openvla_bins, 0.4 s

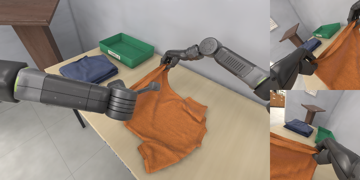R 148 -107 673, -37 65 67, -63 -70 33, 0, tips 15 48 122, 22 58 126, 3 56 124, -12 52 121, -27 54 109. L -49 32 539, 6 47 88, 39 80 -45, 0, tips 16 -47 121, 20 -60 126, 4 -55 124, -12 -53 121, -28 -54 109. Base. Head -14 43. Camera 565, 1 -69 -72

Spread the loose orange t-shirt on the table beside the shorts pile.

104 131 166 127 130 127 0 128 128 128 128 128 128 128 128 128 128 128 128 128 128 128 104 132 165 125 128 128 0 128 128 128 128 128 128 128 128 128 128 128 128 128 128 128 128 128 128 128 128
